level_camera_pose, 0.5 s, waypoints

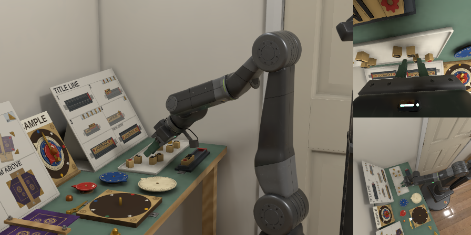R -87 536 1644, -61 74 29, -43 0 -90, 27. Base. Camera 584, 0 25 97, 100 0 0
R478634661439574529457500410027 B500500500

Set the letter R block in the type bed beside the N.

R478637661
